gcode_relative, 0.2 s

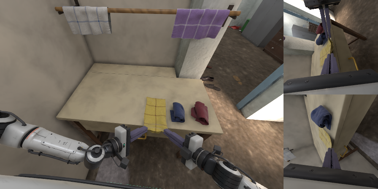R 373 -98 825, 66 58 -48, -59 1 -81, 2. L 376 16 824, 64 -62 -46, -59 0 -81, 2. Base. Head 6 49. Camera 148 8 1358, 66 7 -75, 10 -100 0

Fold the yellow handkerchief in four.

T1 G91 G1 X-1.5 Y-0.6 Z5.0 A0.1 B1.2 C-0.1 S0.0
T2 G91 G1 X-2.6 Y-0.1 Z4.0 A0.1 B1.4 C0.1 S0.0
